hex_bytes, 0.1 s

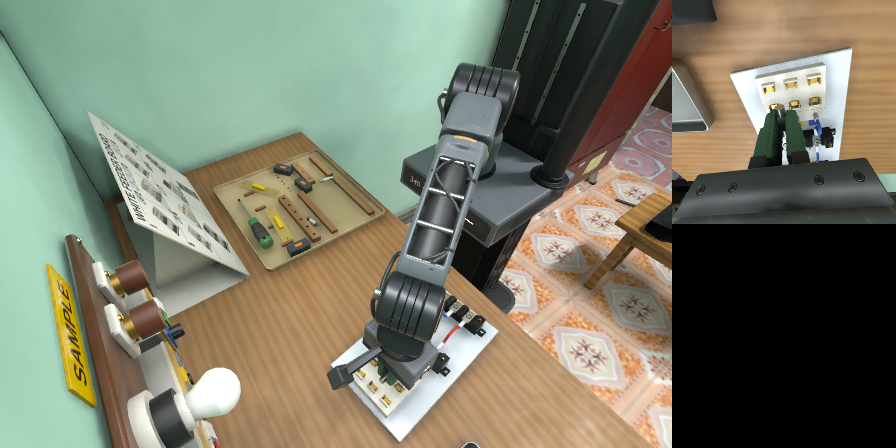R 91 588 247, 0 100 0, -66 0 75, 9. Base. Camera 1484, 0 72 70, 100 0 0

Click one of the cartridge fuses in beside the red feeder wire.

8047CE8447EA7FD7E6EF5800800800
